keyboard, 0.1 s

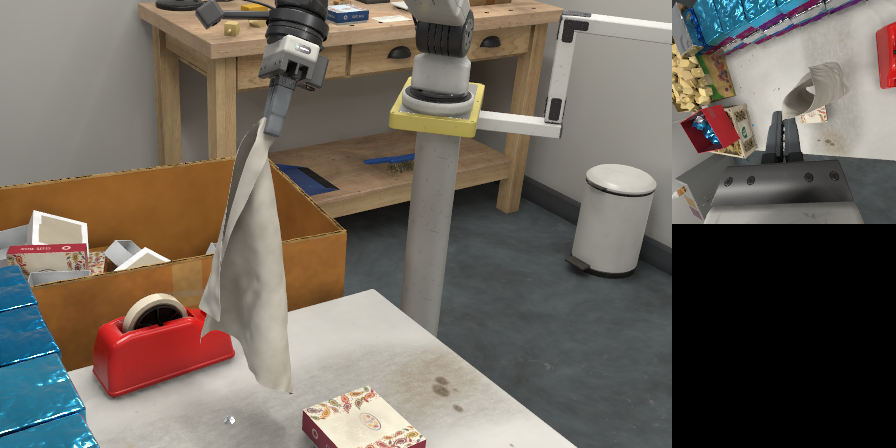R -56 304 863, -20 85 -49, -41 38 83, 2. Camera 1497, 2 44 90, 100 -5 0

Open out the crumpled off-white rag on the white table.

> f1 i1 q5 j3 x1
